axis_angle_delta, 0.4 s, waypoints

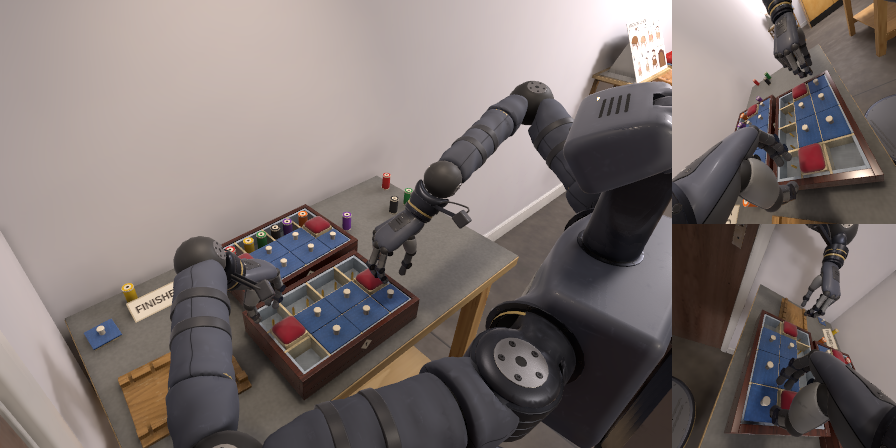R 383 11 137, -5 1 -100, 44 90 -1, 29, tips 15 25 124, 23 69 125, 6 69 125, -10 40 66, -21 39 59. L 489 269 153, 0 0 -100, -23 97 0, 28, tips 15 -25 124, 23 -69 126, 6 -68 125, -10 -40 66, -21 -39 59. Base. Camera 11 584 776, 55 -58 -60, -73 -69 0

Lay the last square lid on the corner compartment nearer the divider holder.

right position: 0.0 0.0 0.0; rotation: -0.42 0.87 0.27 0.1; gripper: 3.0; thumb: 0.0 -0.1 0.0; index: 0.0 0.0 0.0; middle: 0.0 0.0 0.0; ring: 0.0 0.0 0.0; little: 0.0 0.0 0.0
left position: 0.0 0.0 0.0; gripper: 2.8; thumb: 0.0 0.0 0.0; index: 0.0 0.0 0.0; middle: 0.0 0.0 0.0; ring: 0.0 0.0 0.0; little: 0.0 0.0 0.0
base: 0.6 0.0 -0.2
